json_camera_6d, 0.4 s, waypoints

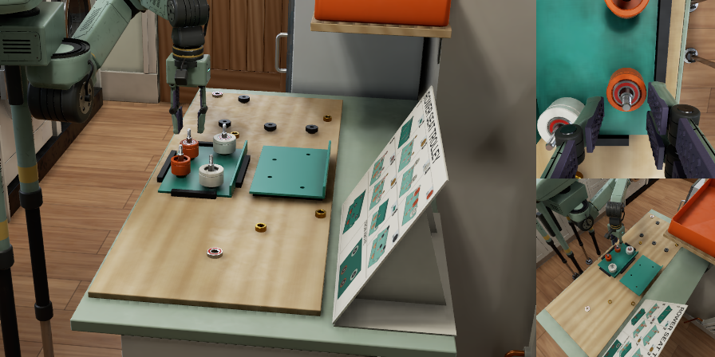R -168 -118 1904, -2 91 42, -99 -7 10, 36. Base. Camera 796, 2 -91 -42
{"arm": {"position": [-0.168, -0.118, 1.904], "rotation": [-0.118, 0.414, -0.903, -0.993, -0.068, 0.099], "gripper": 0.036}, "base": [0.000, 0.000, 0.000]}

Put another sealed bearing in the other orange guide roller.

{"arm": {"position": [-0.161, -0.164, 1.958], "rotation": [-0.113, 0.417, -0.902, -0.993, -0.068, 0.093], "gripper": 0.044}, "base": [0.000, 0.000, 0.000]}
